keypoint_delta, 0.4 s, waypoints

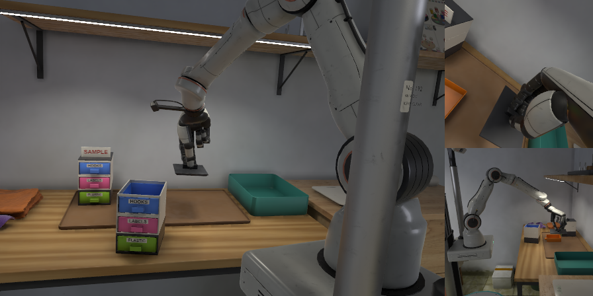R -90 245 1122, 14 99 6, -18 -4 98, 8, tips 21 49 176, 34 78 178, 9 78 178, -14 61 79, -31 60 72. Base. Camera 421, 1 17 99, 100 -7 0

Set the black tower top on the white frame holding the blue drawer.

R435462353504499506510499491t503528489i497485494m498485493r500500500l501500500 B500500500
